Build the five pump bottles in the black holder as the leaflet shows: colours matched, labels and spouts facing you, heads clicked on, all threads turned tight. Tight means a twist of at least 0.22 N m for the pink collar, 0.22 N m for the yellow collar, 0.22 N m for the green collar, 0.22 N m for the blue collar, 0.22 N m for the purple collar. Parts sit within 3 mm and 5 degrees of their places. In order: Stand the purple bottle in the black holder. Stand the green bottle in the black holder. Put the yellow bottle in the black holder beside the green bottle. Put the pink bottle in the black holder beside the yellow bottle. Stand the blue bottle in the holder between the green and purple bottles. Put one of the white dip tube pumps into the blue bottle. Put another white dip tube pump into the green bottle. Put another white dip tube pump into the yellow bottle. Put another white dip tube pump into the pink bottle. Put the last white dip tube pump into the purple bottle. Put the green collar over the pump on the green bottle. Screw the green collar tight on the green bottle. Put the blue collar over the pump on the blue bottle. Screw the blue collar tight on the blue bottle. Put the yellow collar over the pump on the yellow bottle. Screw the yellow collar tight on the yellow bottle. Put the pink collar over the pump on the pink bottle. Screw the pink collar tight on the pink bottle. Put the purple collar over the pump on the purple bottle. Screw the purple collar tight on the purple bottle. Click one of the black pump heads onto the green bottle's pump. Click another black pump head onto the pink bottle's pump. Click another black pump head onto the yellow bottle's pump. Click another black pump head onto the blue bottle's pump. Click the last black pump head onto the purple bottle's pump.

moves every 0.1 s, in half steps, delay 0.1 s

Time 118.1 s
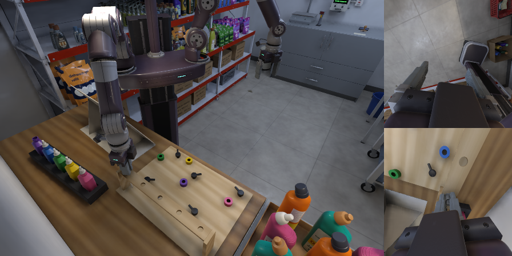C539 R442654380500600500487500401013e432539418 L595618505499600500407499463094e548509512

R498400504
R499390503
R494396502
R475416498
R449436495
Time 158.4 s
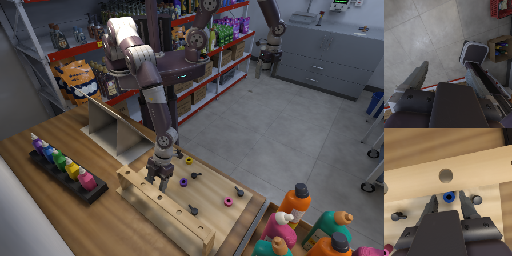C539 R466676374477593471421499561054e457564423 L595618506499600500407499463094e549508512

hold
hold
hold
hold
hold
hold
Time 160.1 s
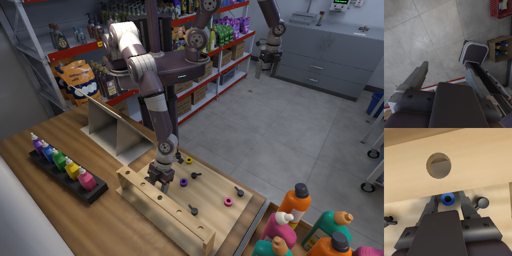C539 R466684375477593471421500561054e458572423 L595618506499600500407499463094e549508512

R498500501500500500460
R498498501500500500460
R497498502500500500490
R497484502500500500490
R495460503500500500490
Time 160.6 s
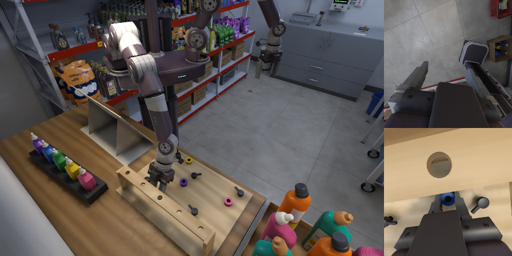C539 R466684375477593471421500561033e458572423 L595618506499600500407499463094e549508512

R484436520504492499500
R462424548514482500500
R441420574524472501500
R426424591535464499500
R414430592540458495500
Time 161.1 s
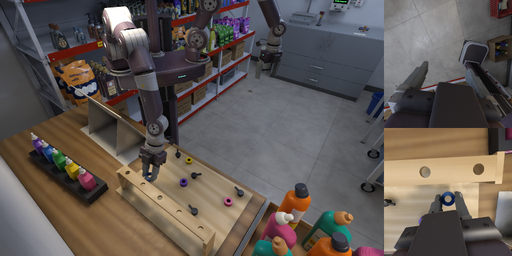C539 R458666386482596477412494547033e453553426 L595618506499600500407499463094e549508512

R409438576539456491500
R405444562537454488500e423420469 Le500502500
R403452549533454485500
R401458538530452483500
R393462534525448479500
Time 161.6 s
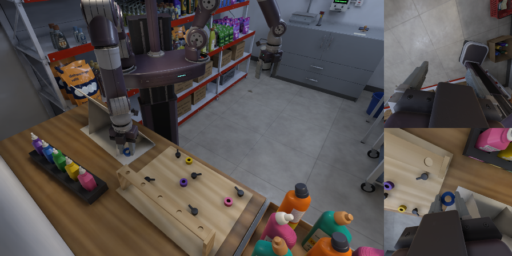C539 R434651402495600503400495505033e433529422 L595618505499600500407499463094e549508512

R382462534520442472500
R370464532511438469500
R365468528503438467500
R365472524492440469500
R366474521483440470500
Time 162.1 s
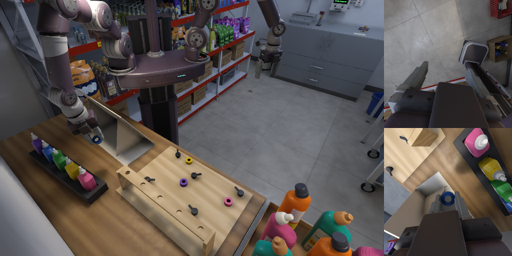C539 R402642409516597516414521453033e403523426 L594618506499600500407499463094e549508512

R363474518473442473500
R362476516466444477500
R362478511464446481500
R361478510461446485500
R370488509463450491500
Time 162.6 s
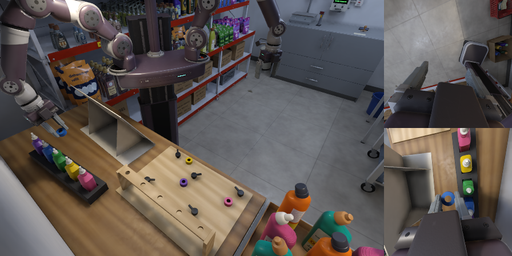C539 R366636412533594503455518413033e377524439 L594618506499600500407499463094e549508512

R385498506468458495500
R417514501478470500500
R455532501488484500500
R483530499
hold
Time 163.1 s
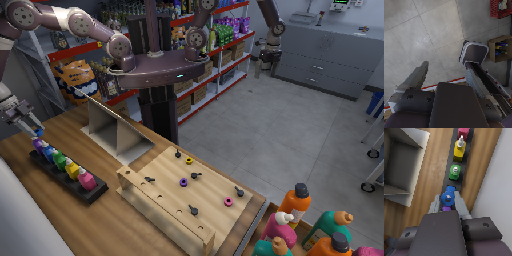C539 R344639413538592494482501402033e361535445 L594617506499600500407499463094e549508512

hold
hold
R500500500
R500500500
hold
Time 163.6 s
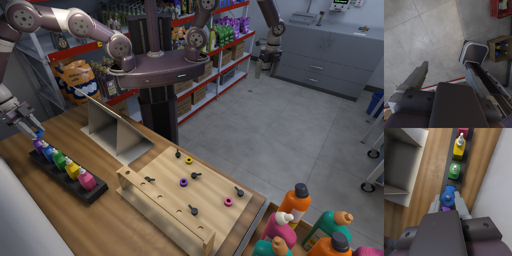C539 R344640413537593493482500402033e360536445 L594618506499600500407499463094e549508512

hold
hold
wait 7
R501514502
R501534504
R501552504
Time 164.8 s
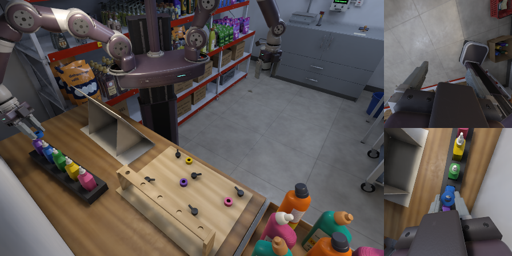C539 R344641413537593493482500402033e360537444 L594618506499600500407499463094e549508512

R499558503
R498548501
R501532502
R501518502
R501512502
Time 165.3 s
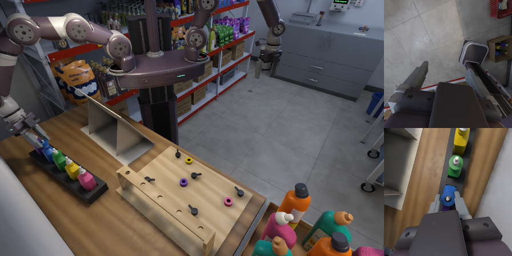C539 R344654413538592494482501402033e357547443 L594617506499600500407499463094e549508512

hold
hold
hold
R500500500500500500500
hold
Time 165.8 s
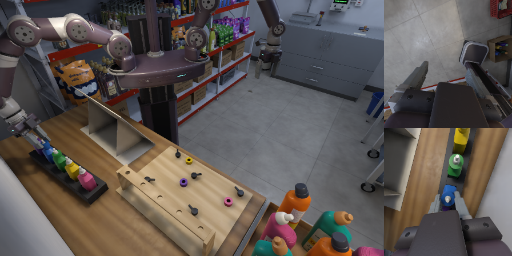C539 R343655413537592493482500402033e357548443 L594618506499600500407499463094e549508512

hold
hold
hold
hold
hold
hold
